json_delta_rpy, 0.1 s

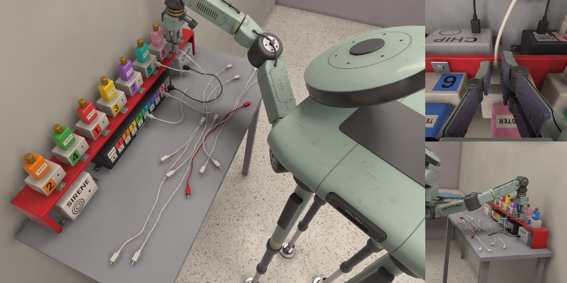R 843 -28 168, 13 6 -99, -41 91 0, 13. Base. Camera -11 538 894, 45 -40 -80, -67 -74 0

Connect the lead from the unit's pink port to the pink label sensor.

{"arm": {"position": {"x": 1.6, "y": 1.2, "z": 0.1}, "grip": 0.00}}
